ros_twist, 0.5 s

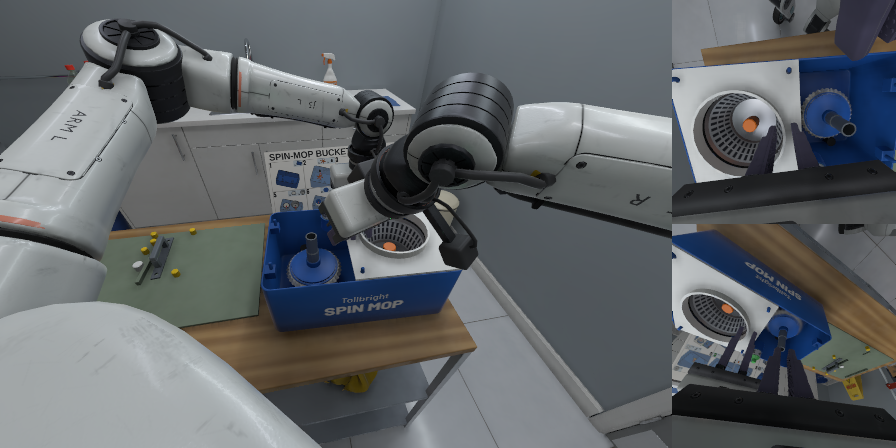R 392 211 292, 23 53 -82, -92 40 0, 12. L 517 237 190, 0 0 -100, -72 70 0, 27. Base. Head 34 40. Camera 140 48 567, 63 43 -65, 56 -83 0

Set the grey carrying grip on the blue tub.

right_twist: {linear: {x: 0.000, y: 0.000, z: 0.000}, angular: {x: 0.00, y: 0.00, z: 0.00}}
right_gripper: {position: 0.012}
left_twist: {linear: {x: -0.001, y: 0.002, z: 0.022}, angular: {x: 0.00, y: 0.00, z: 0.01}}
left_gripper: {position: 0.029}
cmd_vel: {linear: {x: 0.000, y: 0.000}, angular: {z: 0.000}}
head: {pan: 0.00, tilt: 0.00}
